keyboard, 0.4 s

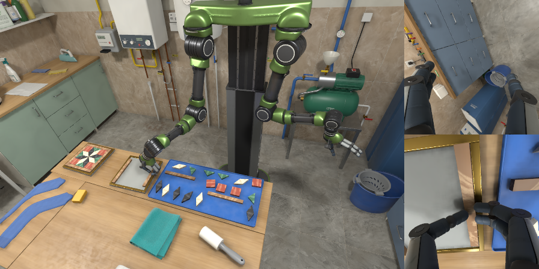R -386 1001 858, -1 100 -2, 95 0 -31, 9, tips 0 -14 129, 12 12 131, -12 12 131. L 687 922 848, 59 71 -38, -39 66 64, 126, tips 0 75 145, 12 -74 147, -12 -74 147. Base. Camera 1874, -6 65 76, 100 9 0

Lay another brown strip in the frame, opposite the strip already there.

R> d11 r14 s5 q3 z11 thumb 0 -7 1 index 0 8 1 middle 0 8 1
